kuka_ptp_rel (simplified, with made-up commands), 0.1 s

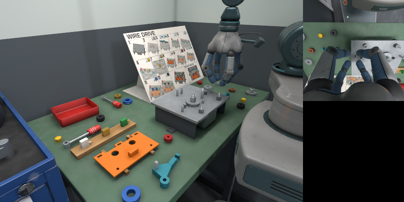R joints 76 -86 -21 144 -1 56 -26, 298 -123 131, 0 1 -100, 80 60 1, 30, tips 0 -25 157, 25 0 158, 0 25 157, -25 0 158. Torso joints 573. Base. Camera 133 524 364, 52 -72 -45, -82 -58 -1

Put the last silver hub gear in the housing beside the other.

PTP_REL {A1 2.85, A2 3.27, A3 0.35, A4 0.40, A5 0.15, A6 -0.75, A7 -5.83}
